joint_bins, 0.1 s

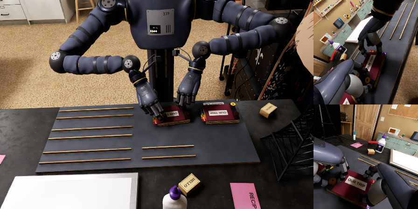R joints 62 41 -79 124 32 -62 87, 482 -14 813, 3 43 -90, 99 13 9, 47, tips 15 16 124, 23 78 125, 6 78 125, -10 40 66, -22 40 59. L joints 87 47 -99 130 49 -62 62, 443 80 817, 0 0 -100, -85 53 0, 22, tips 15 -28 124, 24 -65 125, 6 -66 126, -10 -41 65, -22 -39 59. Torso joints 569. Base. Camera 1180 -25 1491, -74 -1 -68, 2 100 -4

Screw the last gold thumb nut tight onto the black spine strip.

128 128 128 128 128 128 128 136 128 128 128 128 128 128 128 128 128 128 128 128 128 128 128 128 128 128 128 128 128 128 59 128 128 128 128 128 128 128 128 128 128 128 128 128 128 128 128 128 128 128
